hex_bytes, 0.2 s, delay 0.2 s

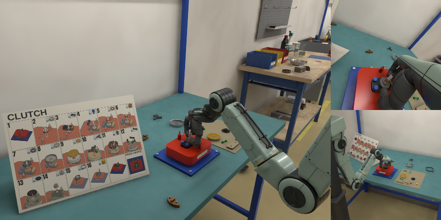R 115 512 893, -12 99 1, -28 -4 96, 23, tips 23 27 129, 22 86 131, 8 52 89, -13 48 79. Base. Camera 587, 1 39 92, 100 -3 0

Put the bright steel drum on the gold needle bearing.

81880A738800800800CB5800800800800800800800800800800800800800800800
